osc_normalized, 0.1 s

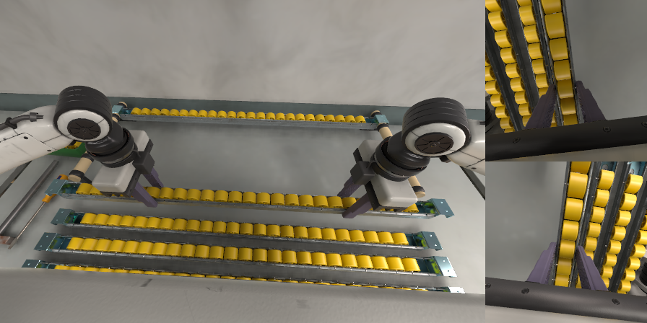R 341 -242 84, 0 0 -100, -100 1 0, 40. L 346 238 83, 0 0 -100, 100 -1 0, 40. Base. Head 3 54. Camera 143 4 523, 58 3 -81, 5 -100 0

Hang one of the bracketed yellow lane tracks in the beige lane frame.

[0.001, 0.001, 0.046, 0.000, 0.000, 0.000, 0.54, 0.001, 0.001, 0.047, 0.000, 0.000, 0.000, 1.00, 0.000, 0.000, 0.000, 0.000, 0.000]
